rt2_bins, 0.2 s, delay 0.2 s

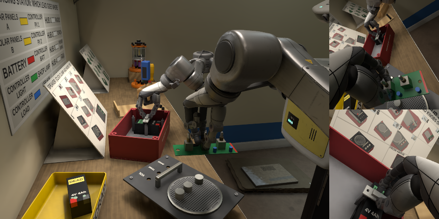R 620 -235 904, 8 -1 -100, 97 -23 8, 8, tips 17 40 133, 26 64 135, 7 65 135, -11 46 60. L 491 183 1014, 0 0 -100, -34 94 0, 9, tips 17 -38 133, 26 -65 135, 7 -61 134, -11 -46 60. Base. Camera 615 645 1271, -7 -93 -36, -100 6 2

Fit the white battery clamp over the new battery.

0 128 128 124 128 131 128 255 128 128 128 128 128 128 128 128 128 128 128 128 128 128 128 128 128 128 255 128 128 128 128 128 128 128 128 128 128 128 128 128 128 128
